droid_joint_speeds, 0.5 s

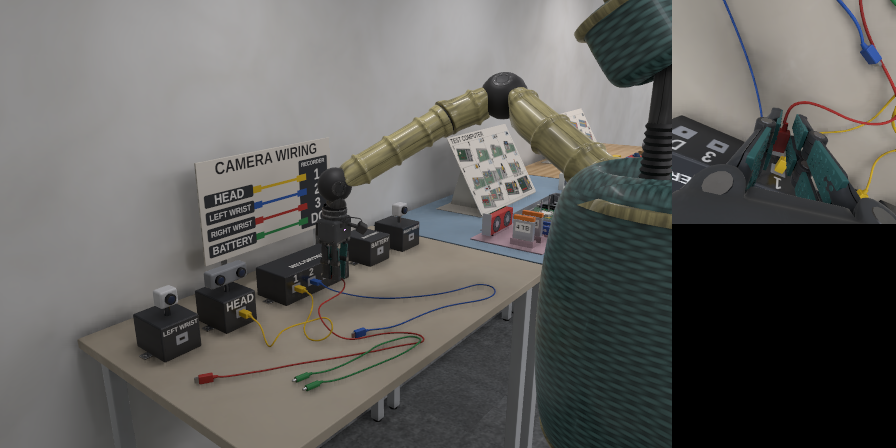R joints 122 27 49 98 -64 -62 47, 775 -93 923, 3 2 -100, -14 99 1, 17. Torso joints 576. Base. Camera -122 969 1485, 61 -73 -30, -77 -63 -3

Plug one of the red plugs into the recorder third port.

[-0.04, 0.15, -0.15, -0.08, -0.05, 0.07, 0.12, 0.92, 0.000, 0.000, 0.000, 0.000]
